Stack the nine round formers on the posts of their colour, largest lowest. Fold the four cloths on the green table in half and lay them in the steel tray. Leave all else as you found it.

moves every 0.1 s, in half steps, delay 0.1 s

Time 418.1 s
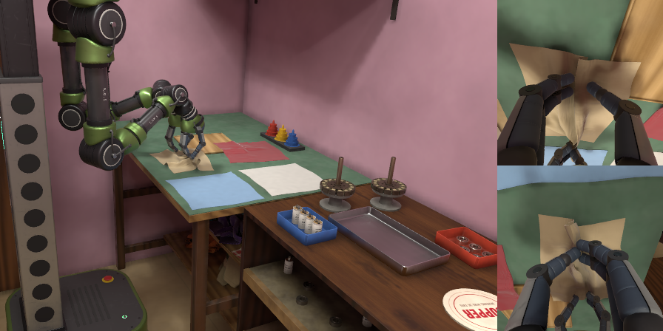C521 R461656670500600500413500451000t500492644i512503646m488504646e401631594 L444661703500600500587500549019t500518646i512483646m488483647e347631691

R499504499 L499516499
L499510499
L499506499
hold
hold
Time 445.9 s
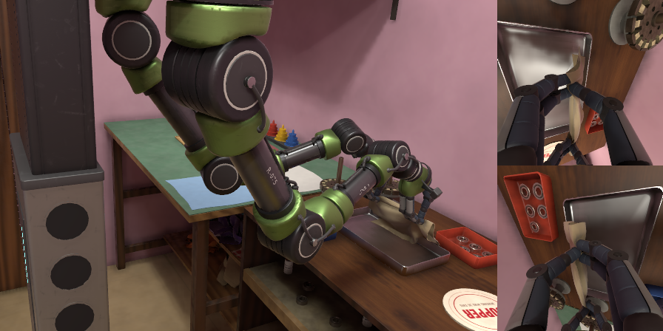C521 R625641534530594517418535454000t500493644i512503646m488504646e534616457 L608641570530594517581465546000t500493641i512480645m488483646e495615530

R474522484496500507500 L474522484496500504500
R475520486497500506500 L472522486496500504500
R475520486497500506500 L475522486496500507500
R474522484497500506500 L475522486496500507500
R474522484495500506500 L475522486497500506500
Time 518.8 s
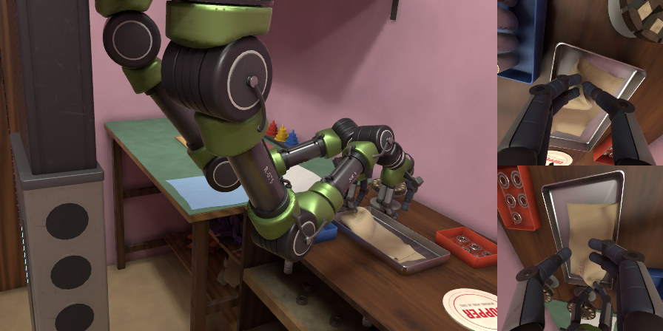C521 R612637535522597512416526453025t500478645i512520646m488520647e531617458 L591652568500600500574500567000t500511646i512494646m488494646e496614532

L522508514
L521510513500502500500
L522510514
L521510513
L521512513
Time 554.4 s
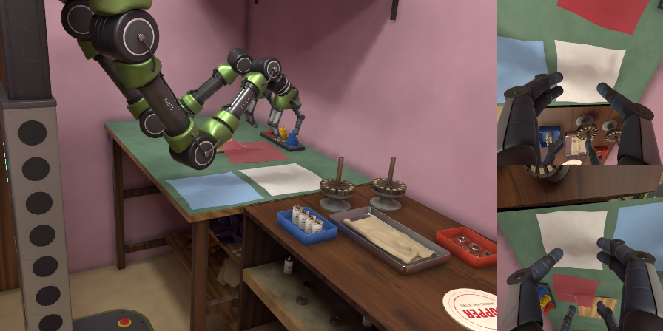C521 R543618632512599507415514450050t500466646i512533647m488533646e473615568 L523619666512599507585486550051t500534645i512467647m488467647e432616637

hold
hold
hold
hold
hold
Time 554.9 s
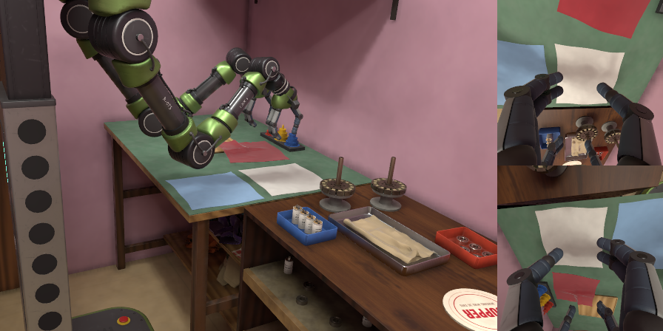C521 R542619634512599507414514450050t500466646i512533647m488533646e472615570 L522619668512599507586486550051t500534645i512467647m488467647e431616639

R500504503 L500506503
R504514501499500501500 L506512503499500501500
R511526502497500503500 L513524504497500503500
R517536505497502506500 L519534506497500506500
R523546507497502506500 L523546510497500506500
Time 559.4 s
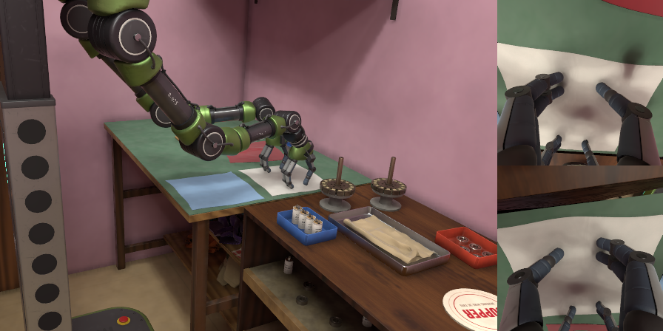C521 R557665640500600500412500452048t500467645i512532647m488531646e479610572 L538665675499600499586501551048t500533646i512467647m488468647e440608644

Rt500505500i500495500m500496500 L496504499t500494500i500505500m500505500
Rt500505500i500495500m500496500 Li500505500m500505500
R496504496t500499500i500495500m500496500 L496504499501500501500t500494500i500505500m500505500
Rt500499500i500495500m500496500 L496506499t500494500i500505500m500505500
R497506497i500495500m500496500 Lt500494500i500506500m500505500
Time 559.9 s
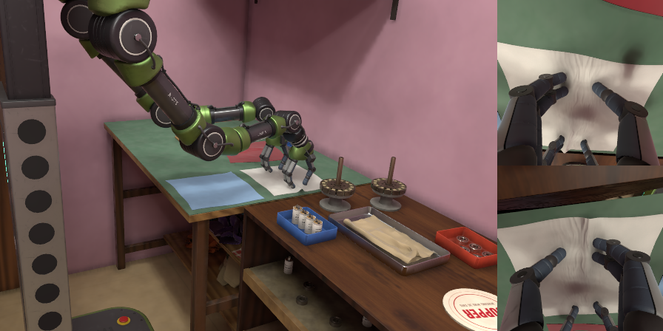C521 R558665640500600500412500452039t500470646i512527647m488525646e479610572 L538665675499600499586501551037t500527646i512472647m488475647e440608643

Ri500495500m500496500 Lt500494500i500506500m500505500
Ri500495500m500496500 Lt500494500i500506500m500505500
Ri500495500m500496500 Lt500494500i500506500m500505500
Ri500494500m500496500 Lt500494500i500506500m500505500
Rm500496500 L497506500t500494500i500506500m500505500
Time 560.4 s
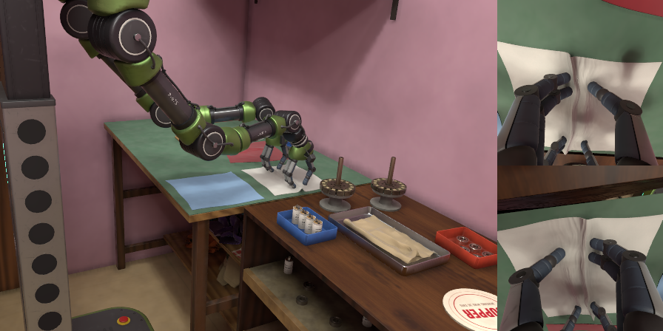C521 R557665640500600499412499452035t500469645i512522647m488519646e479610572 L538665675499600500586501551022t500519646i512478647m488482647e440608643

Ri500494500m500496500 Lt500493500i500506500m500505500
Ri500494500m500496500 Lt500493500i500506500m500505500
Ri500494500m500496500 Lt500493499i500507499m500506500
Ri500494499m500495500 Lt500493499i500507499m500505500
Ri500494499 L497504500t500493499i500507499m500505500
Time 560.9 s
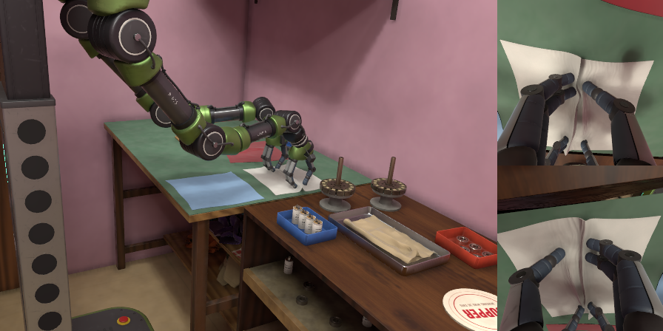C521 R557665640499600499412499452030t500469646i512517647m488514646e479610573 L538665675499600500586501551008t500511646i512484647m488489647e440608643

Ri500494500m500496500 Lt500496500m500505500
Rm500496500 L496506499t500499499i500502499m500506499
Ri500496500m500496500 Lt500497499i500503499m500503499
R497506497i500495500m500496500 Lt500489495i500509497m500508496
Ri500495500m500495500 L497506500t500481490i500514494m500514493
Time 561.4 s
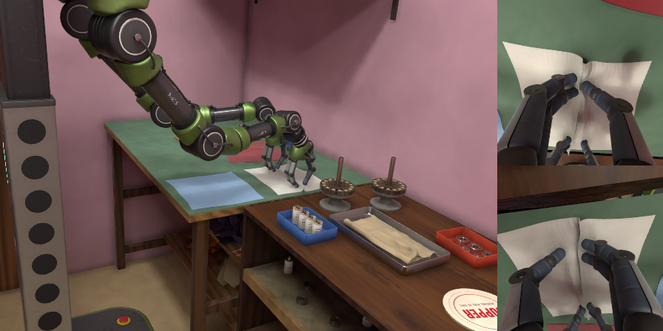C521 R557665640500600500412499452023t500469645i512510647m488508646e479610572 L538665675499600500586501551004t500510646i512487647m488492647e440608643

Ri500495500m500495500 Lt500476487i500518492m500518491
Ri500494500m500495500
Ri500494500m500496500
Ri500494500
Rt500509498i500494497m500494497
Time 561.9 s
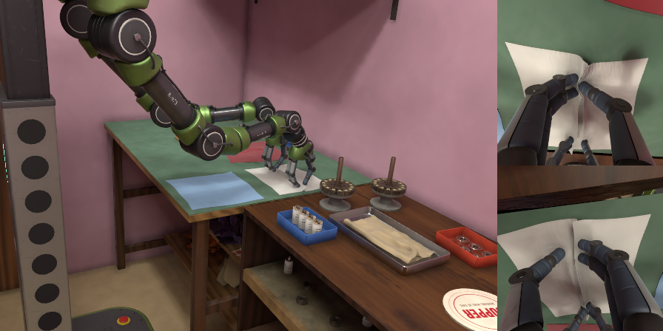C521 R557665640499600499412499452018t500469646i512505647m488502647e479610572 L538664675499600500586501551000t500506645i512490646m488492647e440608643

Rt500518495i500488494m500489494
Rt500523492i500485491m500485491
Rt500518494
Rt500514495i500491495 Lt500480489
Ri500491496m500489495
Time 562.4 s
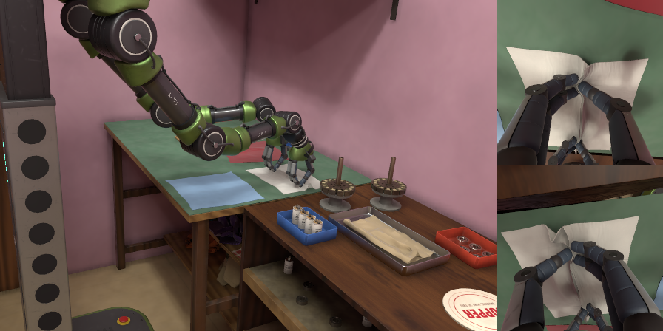C521 R557665640499600499412499452000t500481642i512495643m488495643e479610572 L538664675499600500586501551000t500506645i512490646m488491647e440608643

hold
hold
R497498497500500500500t500514495i500491495 L496500502
R497490497501500499500 L496492502501500499500
R497478497503500497500i500491495 L496480502501500496500
R497462497503500494500i500490495 L496464502503500494500
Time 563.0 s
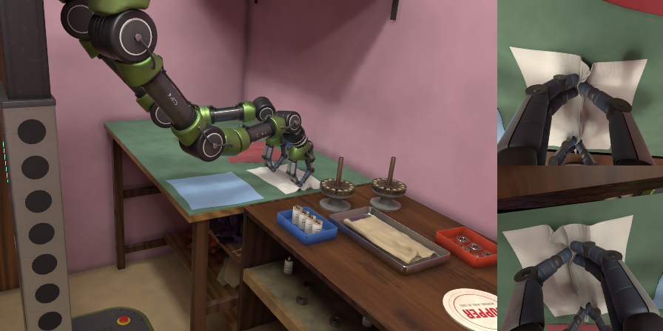C521 R557665640499600500412500452000t500481643i512494643m488495644e479610572 L538664675499600500586501551000t500506645i512490646m488491647e440609643

R496446496504500493500 L496446502504500493500
R493434493505500491500 L494434500505500491500
R493428493507500490500t500515495 L497428500507500490500
R493426496505500488500 L497426500507500490500
R493426496505500488500 L496426499507500490500
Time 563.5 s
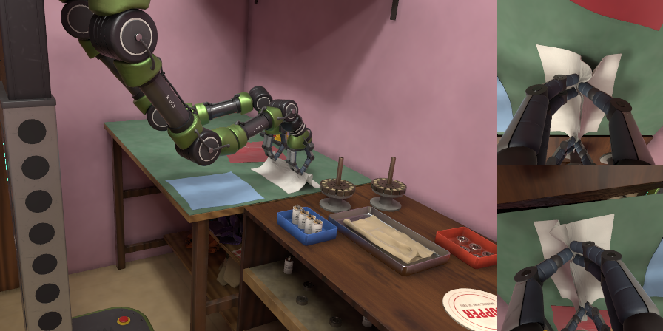C521 R556652639506600504413507452000t500481643i512494644m488495644e476613570 L538652675506600503586493551000t500506645i512491646m488491647e437611642

R491426495505500488500 L491424498507500490500
R487424491507500490500 L488426495507500490500
R481426488507500490500 L483426492507500490500
R474428484507500490500 L477430487508500488500
R469432480505498488500 L469432483508500488500
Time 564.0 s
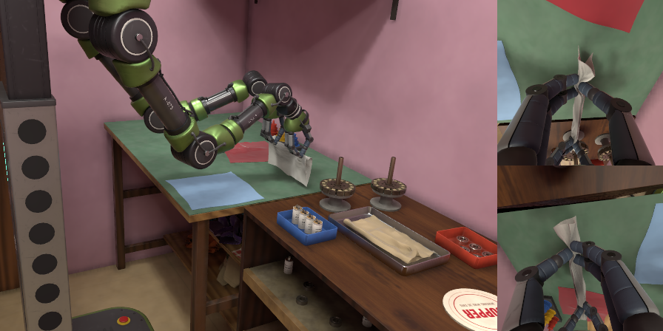C521 R554637638514599509414516452000t500481643i512494644m488495644e474615569 L537636674514599508585484550000t500506645i512491646m488491647e435613641

R463436478505498488500 L462436479507500490500
R458440475505500488500 L458438478507500490500
R455444473507500490500 L455444476507500490500
R453446471505500491500 L453444474507502490500
R453446471505500491500 L453446474507502490500
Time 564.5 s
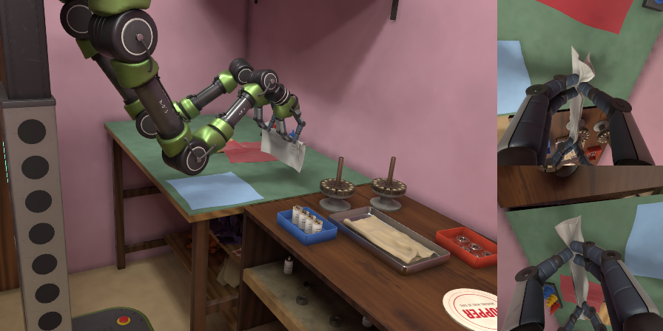C521 R547625634522597513416525452000t500481643i512494644m488495644e468619565 L530624671522597512583475549000t500506645i512491646m488491647e429617638

R450448472505500491500 L452446473505500491500
R453448474507500490500 L455448476505500491500
R456454474505500491500 L456452477507500493500
R463458478505500491500 L462456479507500493500
R469466480503500494500 L468464482505500494500
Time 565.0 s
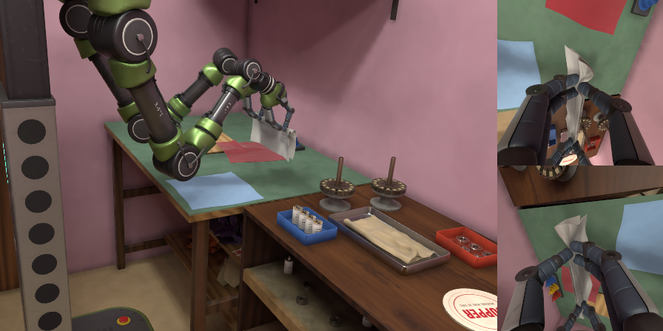C521 R537613629529594518418534454000t500481643i512494644m488495644e463622562 L520612665530594517581466547000t500506645i512491646m488491647e424620635

R475474486503500494500 L477474487
R482480490 L484482491
R488488492 L490488496501500499500
hold
hold
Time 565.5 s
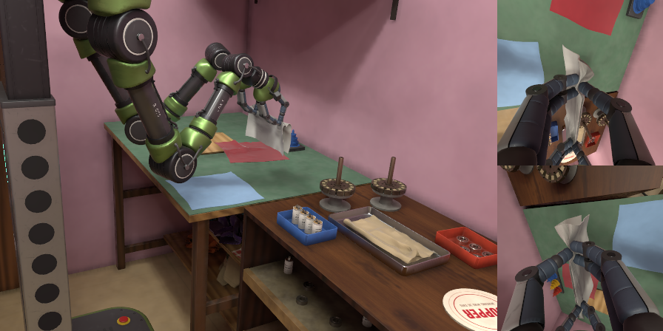C521 R532608626532593519419537454000t500481643i512494644m488495644e460623561 L516607663532593519580463546000t500506645i512491646m488491647e422621634

hold
hold
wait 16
B500496500
B500488500
B500479500
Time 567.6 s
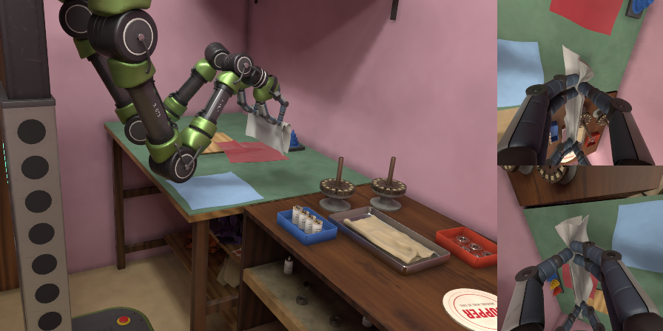C521 R532608626532593519419537454000t500481643i512494644m488495644e461623560 L516607663532593519580463546000t500506645i512491646m488491647e422621633

B500471500
L502498491 B500463499
B500455499
B500448500
B499443500
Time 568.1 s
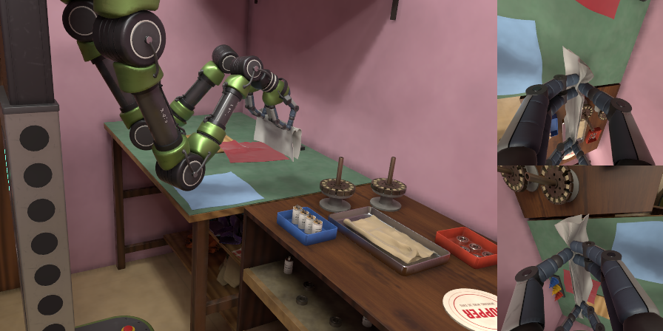C521 R541608611532593519419537454000t500481643i512494644m488495644e469623546 L524607648533593518580463546000t500506645i512491646m488491647e431621619

B499439499
B500434499
B500431500
B500429500
B500428499
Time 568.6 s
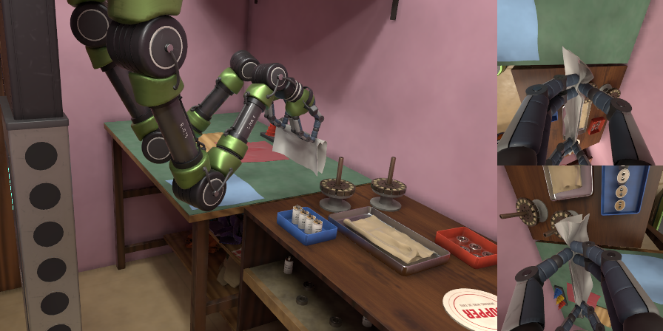C521 R557608582532593519419537454000t500481643i512494644m488495644e485623517 L540607619533593519581463546000t500506645i512491646m488491647e447621590

B500428499
B499429499
B499432499
B500435499
B500439500
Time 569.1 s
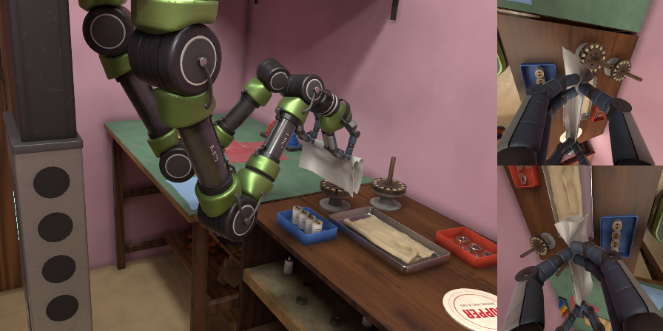C521 R576608548532593519419537454000t500481643i512494644m488495644e504623483 L560607585532593519581463546000t500506645i512491646m488491647e466621557

B500444500
B500451499
B500458499
B500465500
B500473500
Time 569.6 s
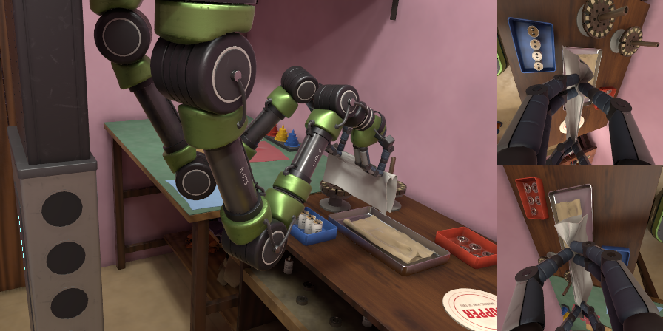C521 R590608523532593519419537455000t500481643i512494644m488495644e518623459 L574607560532593519581463545000t500506645i512491646m488491647e480621532

B500481500
B499490500
hold
hold
hold
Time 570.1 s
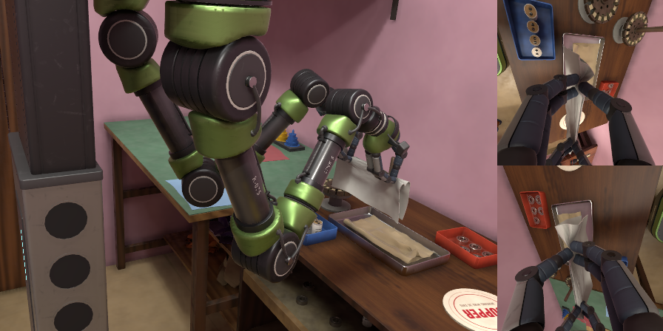C521 R594608515532593519419537455000t500481643i512494644m488495644e522623451 L578607552532593519581463546000t500506645i512491646m488491647e484622524

hold
hold
hold
hold
hold
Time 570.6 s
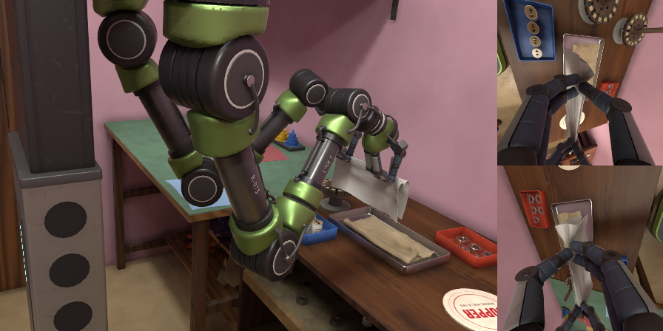C521 R594608516532593519419537455000t500481643i512494644m488495644e522623451 L578607553532593518581463546000t500506645i512491646m488491647e484621525

hold
hold
R499498499 L499498499
hold
hold
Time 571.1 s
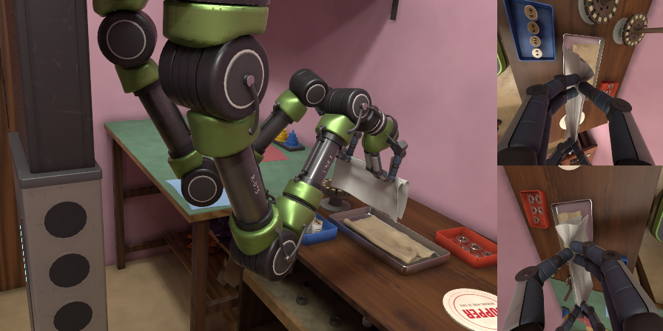C521 R594608516532593519419537455000t500481643i512494644m488495644e522623451 L578607553532593518581463546000t500506645i512491646m488491647e484621525

hold
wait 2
R504502501 L504500504
R513504506 L512504508
R525506514501500499500 L523506513
R535508521 L534508519501500499500
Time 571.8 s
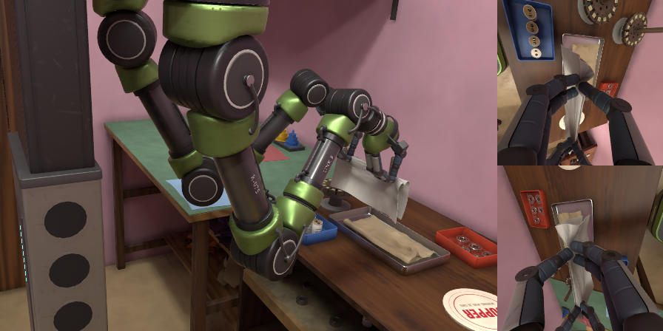C521 R595608516532593519419537455000t500481643i512494644m488495644e522623451 L579607553532593519581463546000t500506645i512491646m488491647e484621525

R544512526 L544512526
R553516531500500497500 L551514530501500496500
R558518534501500496500 L557516532
R560518535 L560516532501500496500
R558520534503500497500 L560518532
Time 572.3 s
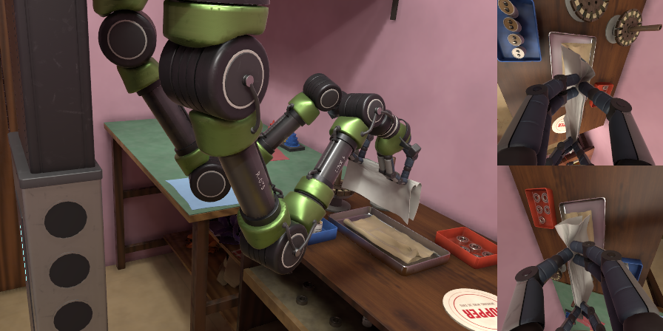C521 R604611522533593519419538455000t500481643i512494644m488495644e526620454 L587609558533592519580462545000t500506645i512491646m488491647e489619527

R558520534503500497500 L557520532503500497500
R557528532501500496500 L555526531
R554532532501500496500 L553532528501500496500
R550542528 L548540527
R545546527503500497500 L544546526501500496500
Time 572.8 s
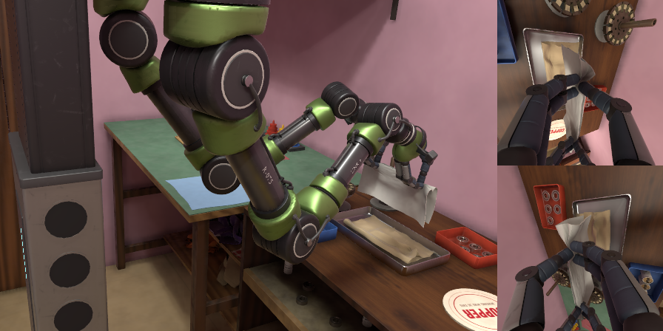C521 R618617530535592519420540455000t500481643i512494644m488495644e532617458 L601615566535592520580460545000t500506645i512491646m488491647e495614530

R539548522 L538546523
R534544519503500497500 L534544519503500497500
R526538516 L526538516
R522532512 L522532512
R515524508 L515522508
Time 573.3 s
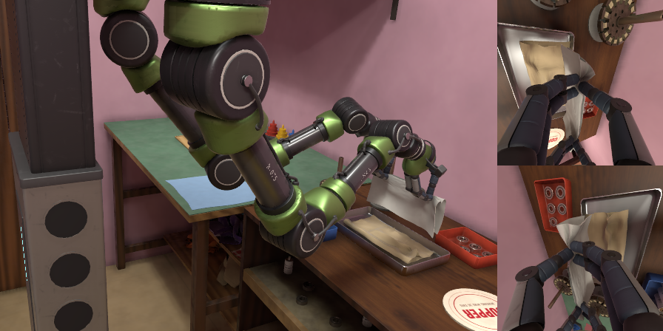C521 R627627535536591520421541455000t500481643i512494644m488495644e535615459 L610625571536591521579459545000t500506645i512491646m488491647e497612532

R510516504 L509514505
R504508501501500499500 L503506503
hold
hold
hold
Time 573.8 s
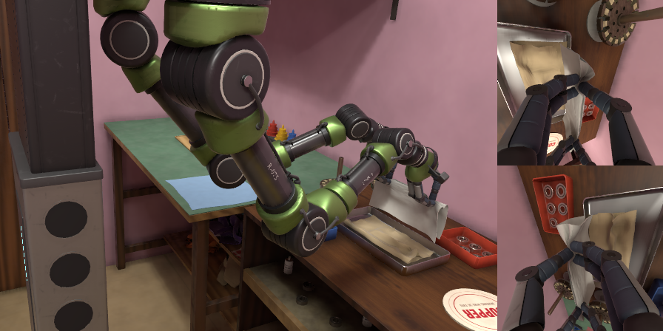C521 R629631536537591521421542455000t500481643i512494644m488495644e536614460 L613629572536591521579458545000t500506645i512491646m488491647e498612532

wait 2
R497504500 L499506499
R497512500 L499514499
R496522499 L497522497501500499500
R497526497 L497526497
R496528496 L494530497
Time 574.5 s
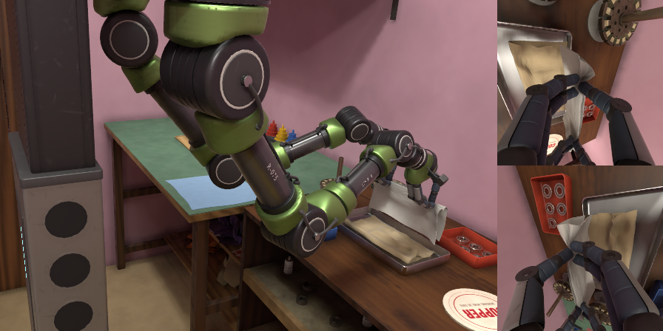C521 R629633536537591521421542455000t500481643i512494644m488495644e535614459 L613631572537591521579458545000t500506645i512491646m488491647e498612532

R494530495 L493530496
R491530495 L491530495
R488528492 L488528492499498499500
R484524491500498500500 L484526491
R481522488 L481524488
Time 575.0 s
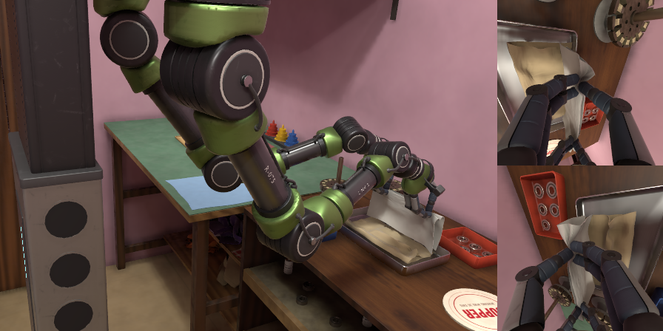C521 R628639536537591521421542455000t500481643i512494644m488495644e533616458 L612637571537590521579457545000t500506645i512491646m488491647e495614531

R478520488 L479520487499500501500
R477518487499500501500 L477518487
R475518486 L477518487
R478516486 L477518487500500503500
R478518486499500501500 L477516487
